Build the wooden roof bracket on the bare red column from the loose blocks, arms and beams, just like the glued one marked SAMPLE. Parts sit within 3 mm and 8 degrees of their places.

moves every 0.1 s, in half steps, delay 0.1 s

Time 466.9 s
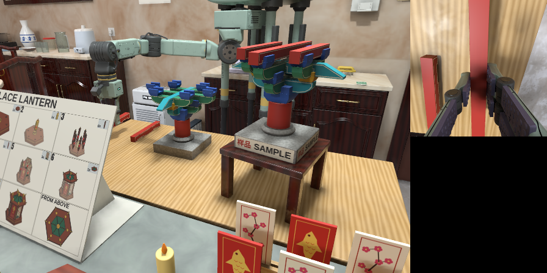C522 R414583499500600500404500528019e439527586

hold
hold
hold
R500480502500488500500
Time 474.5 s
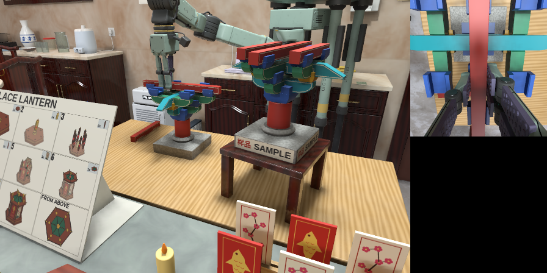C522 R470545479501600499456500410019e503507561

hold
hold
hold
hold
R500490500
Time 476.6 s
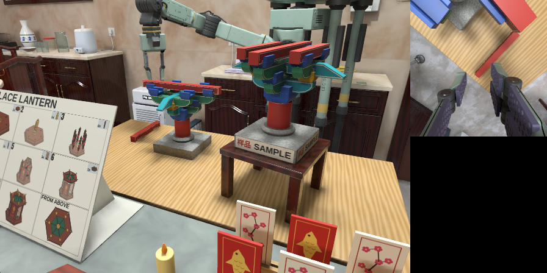C522 R454548510500600500404500473033e505506582

R461566508500538502500
R468570507500538502500
R472572504500538502500
R479572503500536500500
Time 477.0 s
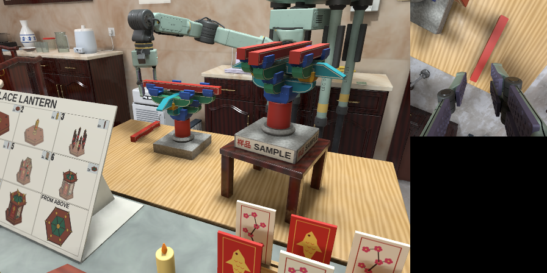C522 R446562511500600500400500500033e502512581

R483572502500536500500
R489576504500538502500
R491576502500538502500
R496570501500532500500
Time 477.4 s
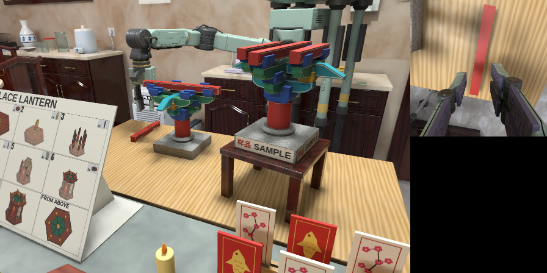C522 R443577512500600500403500526033e501519581

R498558500500520500500
R500538500500510502500
R500518500
R500504500
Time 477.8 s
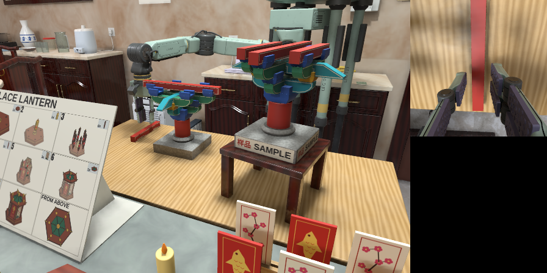C522 R442588512500600500408500538033e500525581

R500500500
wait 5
R502512502
R502524502
R502534500
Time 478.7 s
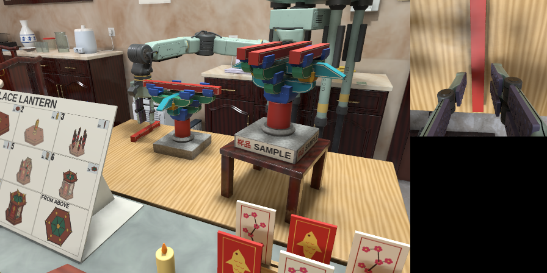C522 R443589512500600500408500538033e500526582

R500534498
R500530498
R500522500500500500477
R500510502
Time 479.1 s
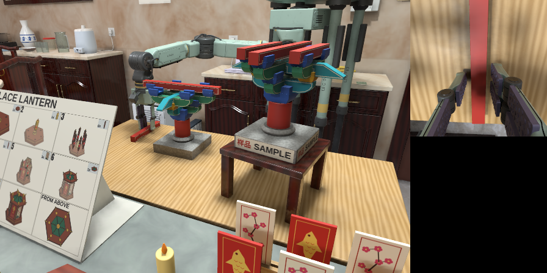C522 R443595512500600500408500538033e500528582

R500504500
R500502500
hold
hold
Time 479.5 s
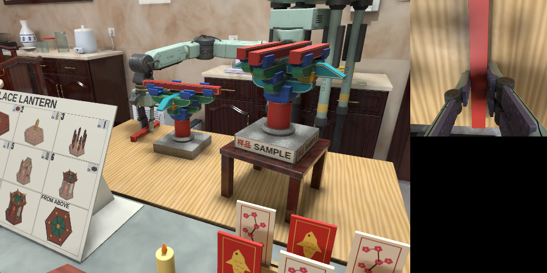C522 R443597512500600500408500538020e500529582

R500498500
R500480500
R500456500500496500500
R494426501500486500500
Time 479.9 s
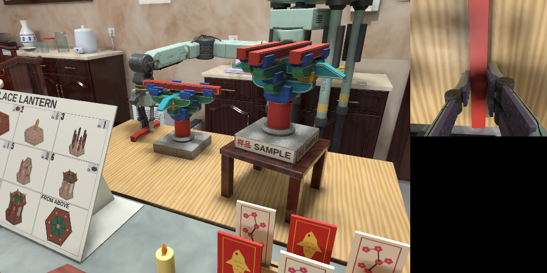C522 R443596512500600500408500538019e500529582

R487408501500474500500
R481404502500468498500
R479414501500470500500
R485446501500482500500
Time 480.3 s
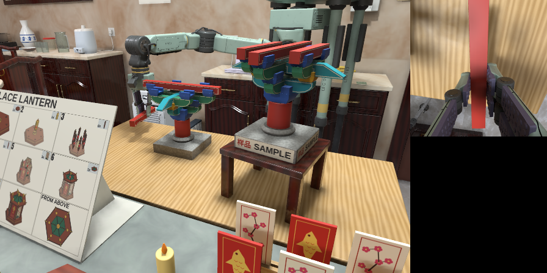C522 R440579512500600500403500524019e501521580

hold
hold
R498502500
hold
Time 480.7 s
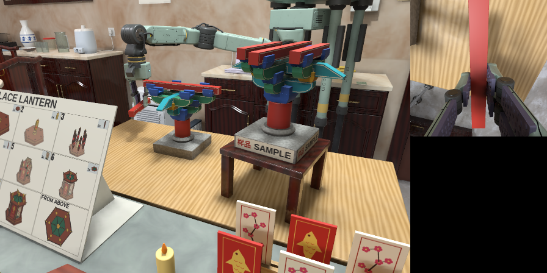C522 R439572512500600500401500516019e501518578

hold
R494482501500492500500
R487460501500484500500
R479434501500476500500
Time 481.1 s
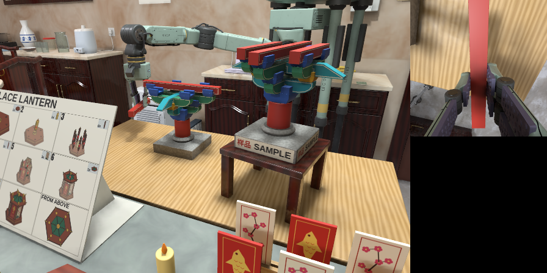C522 R438571513500600500401500514019e501518577

R473420502502470500500
R469408501500466500500
R474398498500464502500
R487396493500464502500
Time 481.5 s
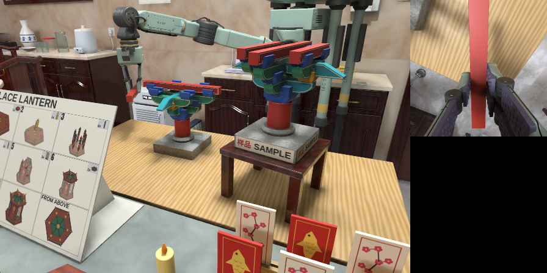C522 R432553513501600500400501491019e502509566

R506398485502462502500
R530408476502462500500
R554422469502462500500
R574442464500462500500
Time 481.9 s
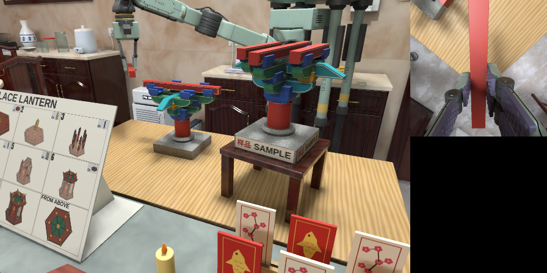C522 R435533509500600500406500465019e506500559

R587458460500462500500
R594474458500462498500
R598486457500464498500
R600494459500464498500
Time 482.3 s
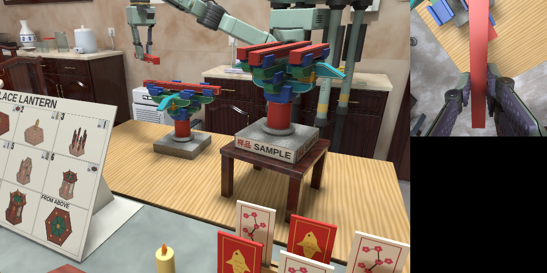C522 R450525502498600500418499443019e507496565

R600500459499462496500
R600512457499462496500
R593528460500462498500
R579548467500464498500
